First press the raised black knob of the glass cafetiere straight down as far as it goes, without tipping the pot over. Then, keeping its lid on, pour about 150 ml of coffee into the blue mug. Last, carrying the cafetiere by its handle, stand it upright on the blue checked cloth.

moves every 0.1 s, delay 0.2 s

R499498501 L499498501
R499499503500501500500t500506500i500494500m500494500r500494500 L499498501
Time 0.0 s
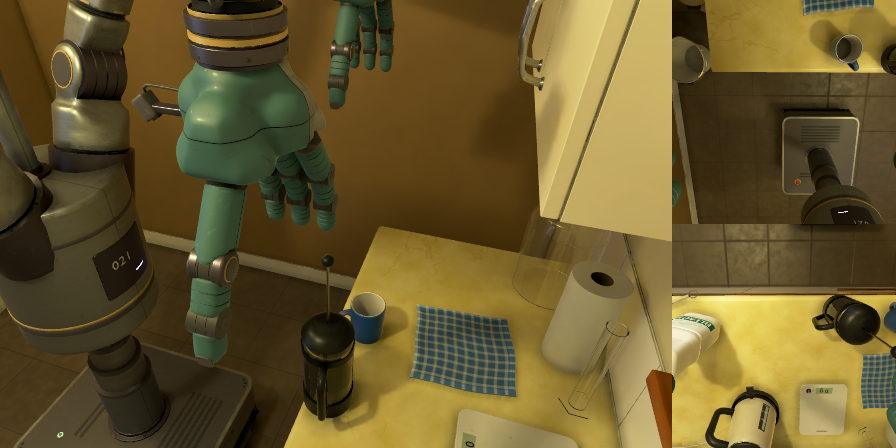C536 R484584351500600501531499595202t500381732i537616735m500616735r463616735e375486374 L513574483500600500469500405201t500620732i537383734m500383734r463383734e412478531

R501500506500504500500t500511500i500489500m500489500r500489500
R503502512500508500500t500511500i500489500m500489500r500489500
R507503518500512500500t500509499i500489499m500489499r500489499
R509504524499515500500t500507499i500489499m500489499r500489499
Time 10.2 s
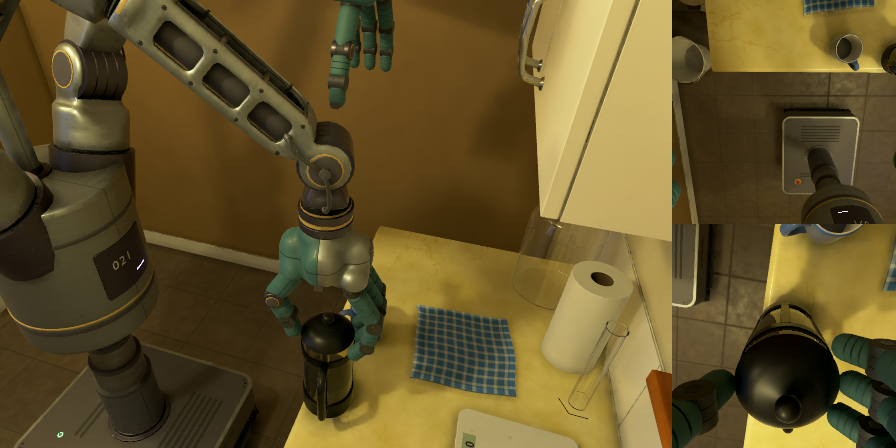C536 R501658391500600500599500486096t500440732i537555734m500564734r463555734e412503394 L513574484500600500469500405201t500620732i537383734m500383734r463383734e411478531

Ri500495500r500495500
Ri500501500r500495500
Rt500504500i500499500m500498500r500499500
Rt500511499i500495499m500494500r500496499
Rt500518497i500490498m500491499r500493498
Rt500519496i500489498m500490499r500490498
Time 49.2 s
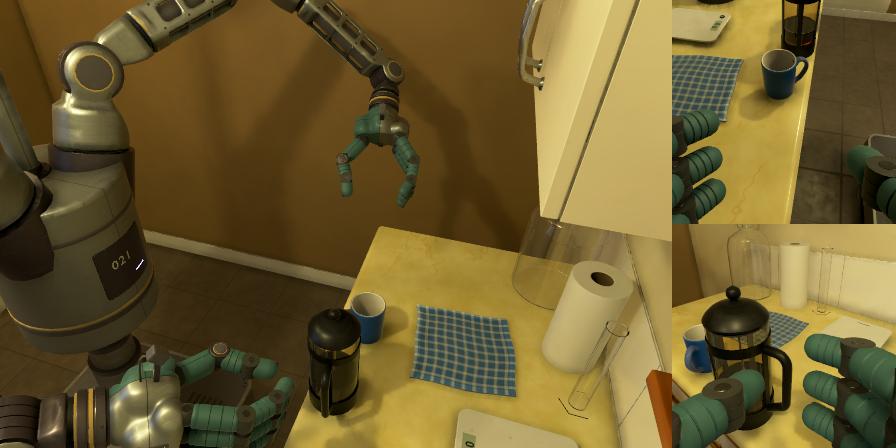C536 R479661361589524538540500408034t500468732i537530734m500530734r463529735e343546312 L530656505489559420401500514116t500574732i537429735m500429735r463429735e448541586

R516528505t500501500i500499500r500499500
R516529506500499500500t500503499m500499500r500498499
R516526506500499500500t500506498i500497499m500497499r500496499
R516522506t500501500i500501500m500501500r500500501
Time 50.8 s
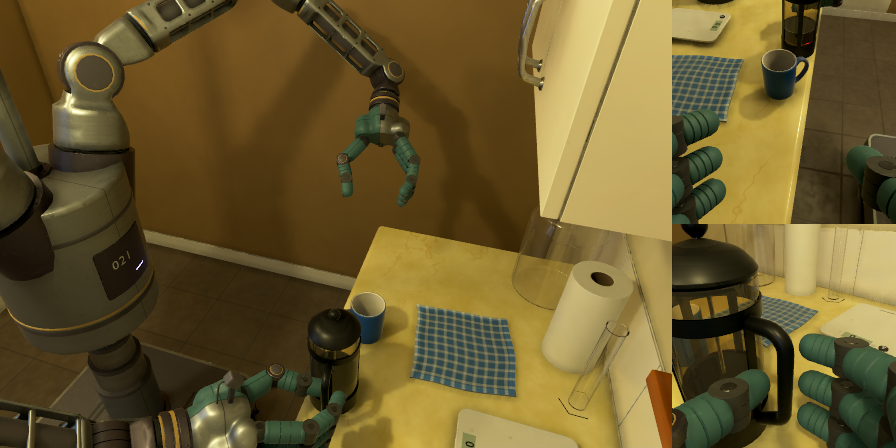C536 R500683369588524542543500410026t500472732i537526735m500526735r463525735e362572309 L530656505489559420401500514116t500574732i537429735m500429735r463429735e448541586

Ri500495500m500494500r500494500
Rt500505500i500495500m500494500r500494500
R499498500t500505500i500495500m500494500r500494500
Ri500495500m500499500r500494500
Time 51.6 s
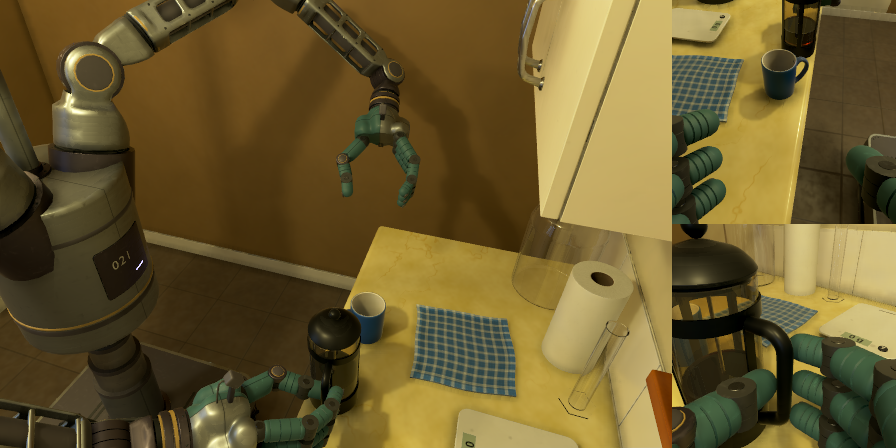C536 R500683369588524541543500410012t500478732i537515735m500519735r463518735e361572309 L530656505489559420401500514116t500574732i537429735m500429735r463429735e448541586

Rt500508497i500498498m500495498r500495499
R499496500t500515494i500495497m500492497r500492498
R499492500501500500500t500518492i500492496m500490496r500490496
R499486500503500499500
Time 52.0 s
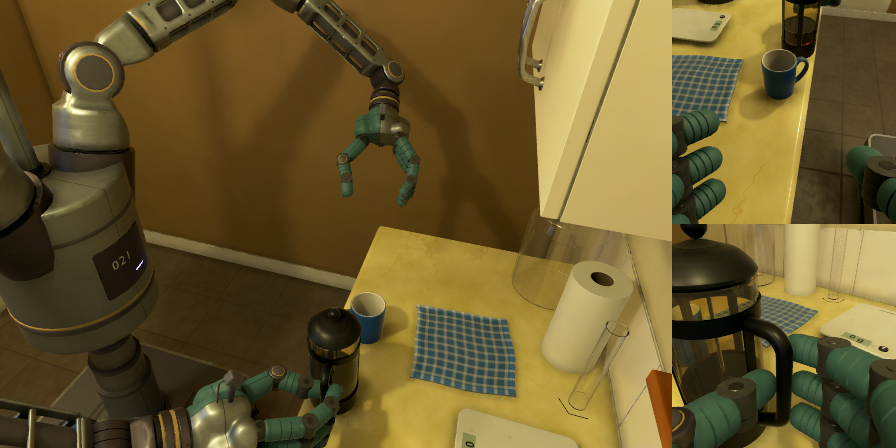C536 R500683369588524541543500410010t500479732i537512734m500517734r463517734e362572309 L530656505489559420401500514116t500574732i537429735m500429735r463429735e448541586

R499482500504500499500t500517493i500494498
R499484500i500496499m500491497r500488496
R499486501504499499500i500498499r500485495
R498491500
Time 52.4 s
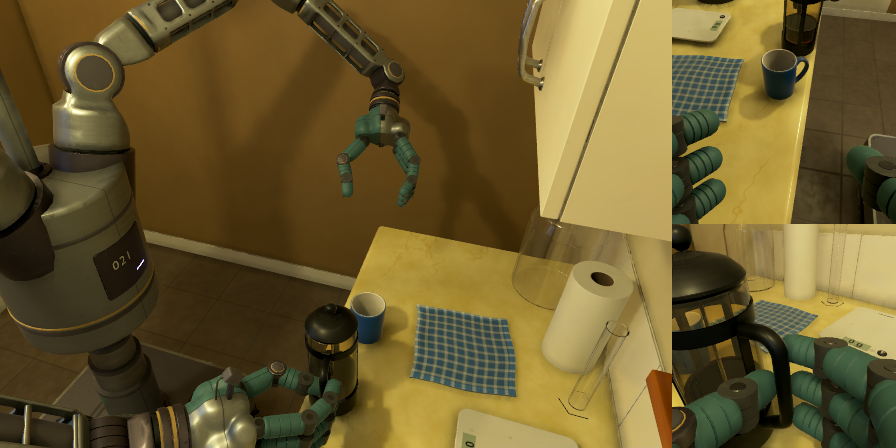C536 R500679369588523542542502409008t500480731i537508733m500517734r463520734e361569310 L530656505489559420401500514116t500574732i537429735m500429735r463429735e448541586

R499494500
hold
R499496501503500499500
hold
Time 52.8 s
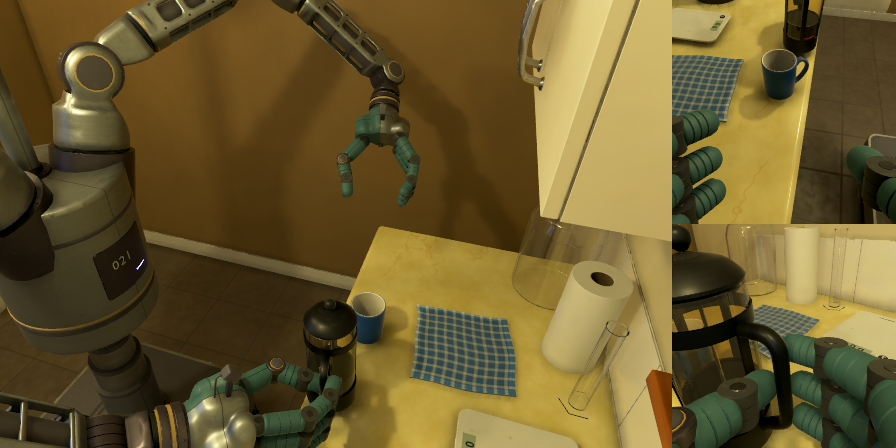C536 R500677369587523543543503410008t500480731i537509733m500516734r463520734e361567310 L530656505489559420401500514116t500574732i537429735m500429735r463429735e448541586

R498497500503500499500
hold
R498497500503500499500
hold
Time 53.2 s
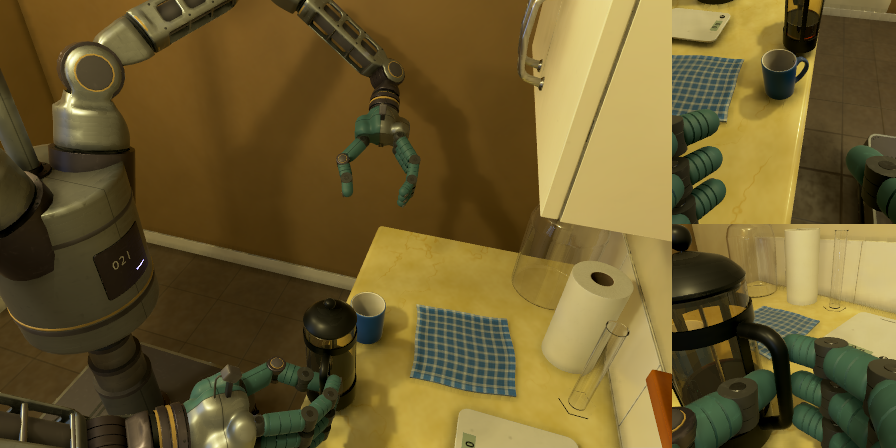C536 R500677369588522543543503410008t500480731i537509733m500516734r463519734e361568310 L530656505489559420401500514116t500574732i537429735m500429735r463429735e448541586

R499496501
R499494501
R499491501
R501485501
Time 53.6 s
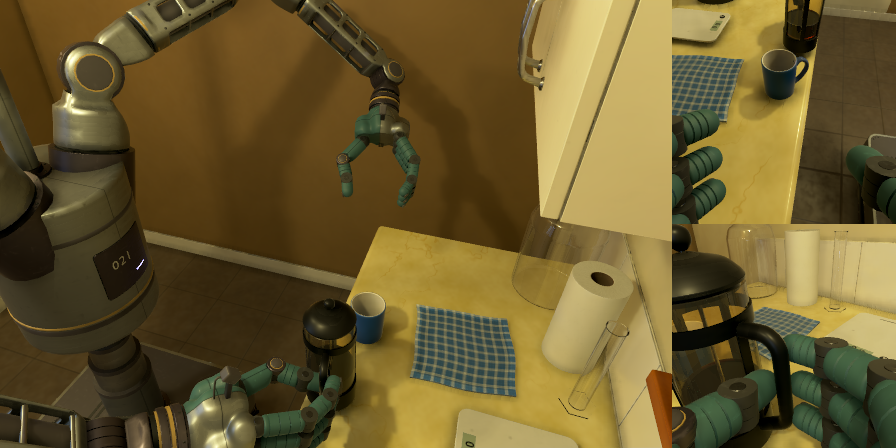C536 R500677369588521543543504410008t500480731i537509733m500516734r463520734e361568310 L530656505489559420401500514116t500574732i537429735m500429735r463429735e448541586

R505482502501498500500
R513481504499496499500
R520483505497493499500
R525487508495491499500
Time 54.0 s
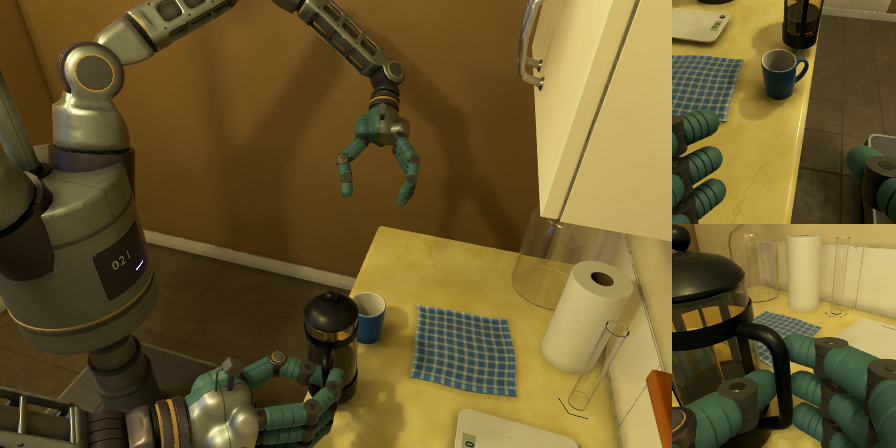C536 R501672370587522544545503411008t500480731i537509733m500516734r463519734e361564310 L530656505489559420401500514116t500574732i537429735m500429735r463429735e448541586

R529488509494490499500
R530489510494491499500
R530489509494491500500 L498498501
R530489509493491500500i500498499r500485495
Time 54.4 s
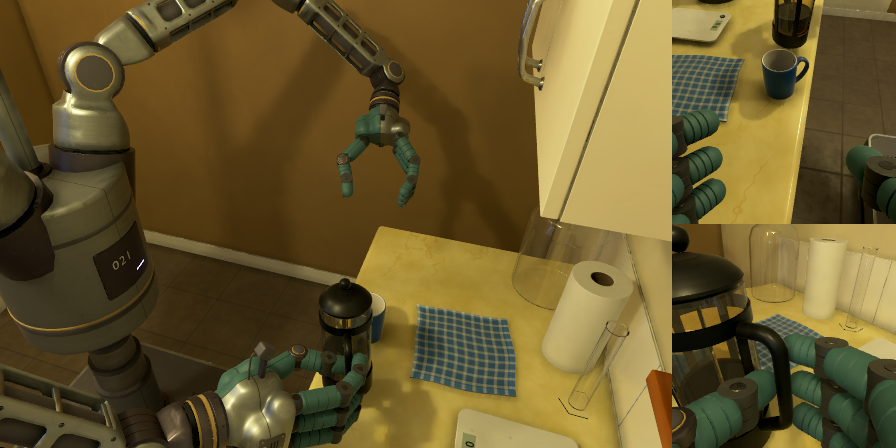C536 R512668374581526553557494418008t500480731i537509733m500516734r463519734e371559315 L530656505489559420401500514116t500574732i537429735m500429735r463429735e448541586

R530489509493491499500
R530489510493491499500
R530490510493491500500
R529489510493492499500
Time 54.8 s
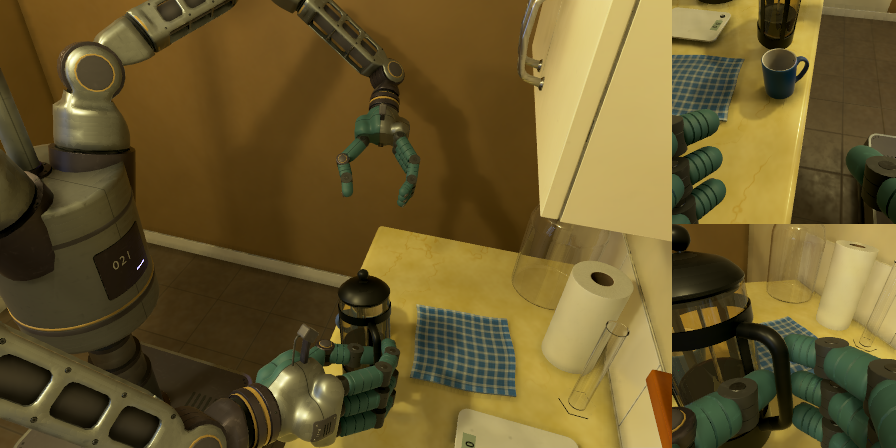C536 R525665378572532561568484428008t500480731i537510733m500516734r463519734e385554323 L530656505489559420401500514116t500574732i537429735m500429735r463429735e448540586

R525490510492493499500
R518490510491495498500
R514490510490496497500
R508492510490497497500
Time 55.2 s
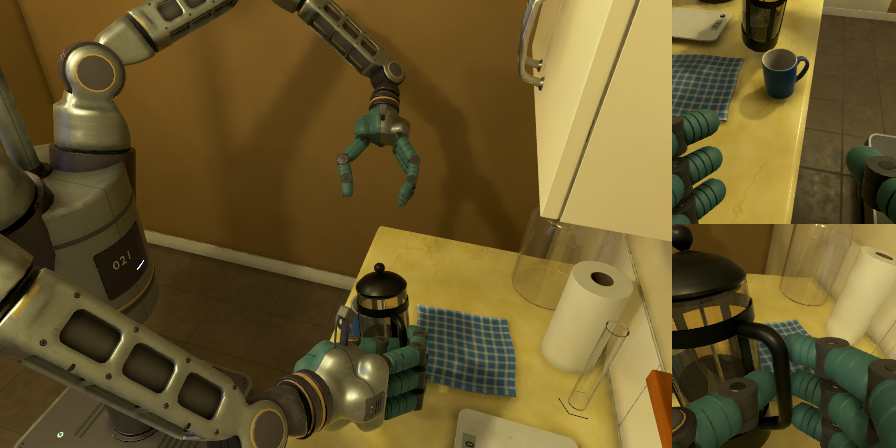C536 R537663383564539566576475441008t500480732i537510733m500516734r463519734e398552332 L530656505489559420401500514116t500574732i537429735m500429735r463429735e447540586

R504493510489498497500
R500494511489499496500
R497494511489500496500
R495495510490500496500
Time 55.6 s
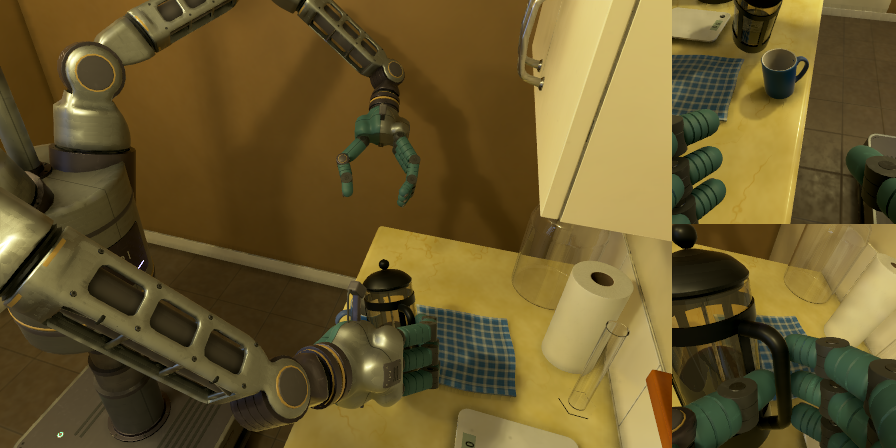C536 R541661387563547562577461450008t500480732i537510733m500516734r463518734e402546337 L530656505489559420401500514116t500574732i537429735m500429735r463429735e447540586

R494494509490500495500
R493495510490499495500
R493494510490500495500
R494493510490500496500
